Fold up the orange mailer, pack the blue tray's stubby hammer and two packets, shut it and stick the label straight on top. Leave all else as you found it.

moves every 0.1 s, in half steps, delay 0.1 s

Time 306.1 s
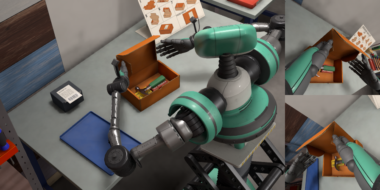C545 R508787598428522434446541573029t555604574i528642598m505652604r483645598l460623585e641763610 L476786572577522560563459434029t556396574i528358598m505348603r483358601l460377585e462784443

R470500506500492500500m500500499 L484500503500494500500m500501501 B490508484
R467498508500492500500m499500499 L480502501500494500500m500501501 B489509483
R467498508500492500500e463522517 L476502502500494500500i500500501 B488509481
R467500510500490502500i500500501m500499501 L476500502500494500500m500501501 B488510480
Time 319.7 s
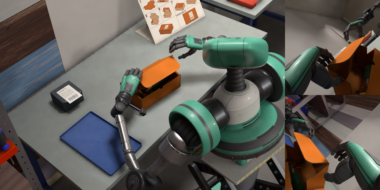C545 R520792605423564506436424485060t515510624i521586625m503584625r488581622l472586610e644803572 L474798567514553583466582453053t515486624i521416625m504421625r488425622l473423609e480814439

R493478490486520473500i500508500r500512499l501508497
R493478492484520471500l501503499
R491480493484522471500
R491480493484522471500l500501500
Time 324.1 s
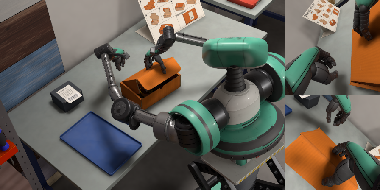C545 R495800587513598485423519561084t515497624i521596625m504597625r487597621l472597606e586780589 L453804600503600507469508405014t515468624i521439625m504439625r488438622l472436609e466775496

L562558560
L560566548500500500500
L554570532
L541556511
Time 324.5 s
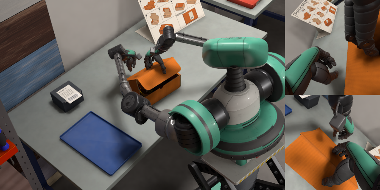C545 R495800587513598485423519561084t515497624i521596625m504597625r487597621l472597606e586780589 L465817612502600506470507405014t515468624i521439625m504439625r488438622l472436609e475778506

L528534496e493524482
L513514491
L506504496
Lt500501501
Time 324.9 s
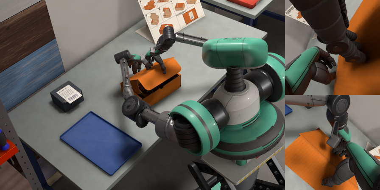C545 R495800587513598485423520561085t515497624i521596625m504597625r487597621l472597606e586780589 L470823612502600507470507405014t515467624i521439625m504439625r488438622l472436609e476782505

Lt501501501
R500502500500500502500i500501500
R496512504511500509500
R492522507519500515500
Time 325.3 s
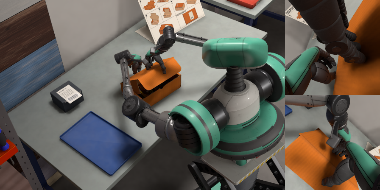C545 R495801587512598485423518561085t515496624i521596625m504597625r487597621l472597606e587780589 L470823612502600506470507405015t514468624i521439625m504439625r488438622l472436609e476782505

R489526511519500515500 Lt502500500
R487528513515500513500t500502501
R487530513513500511500t500504501e518510501
R491532511513500511500
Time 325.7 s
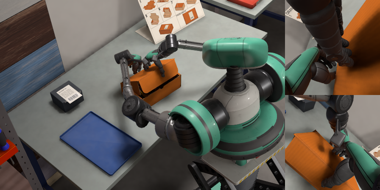C545 R492806590502600498422503562089t515493624i521597625m504597625r487597621l472597606e590784589 L470823612502600506470507405014t514468624i521439625m504439625r488438622l472436609e476782505

R496532506515500513500t501508501
R502534500517500515500 Lt503500500
R506530496521500519500t501511502
R506524494522500520500t501511502
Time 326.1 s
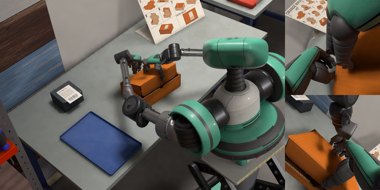C545 R492812591493599509422489561089t515492623i521597625m504597625r487597621l472597606e595787589 L470823612502600507470507405013t512466624i521439625m504439625r488438622l472436609e476782505

R504514496513500513500t501512502 Lt506502501
R500506498t501512502 Lt507502501
Rt502512502 Lt508502501
Rt502512502 Lt508502501
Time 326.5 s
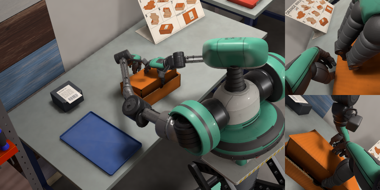C545 R493815590486598517423479560087t514495624i521597625m504597625r487597621l472597606e600790589 L470823612502600506470507405013t512467624i521439625m504439625r488438622l472436609e476782505

R500500500500500500500t502509503i500503500m500503500r500503500l500503499 Lt508502501
R508496495491498493500t503507503m500504500r500504500
R515492489483498487500i500503500 Lt509502501
R519488483481498483500t502506502
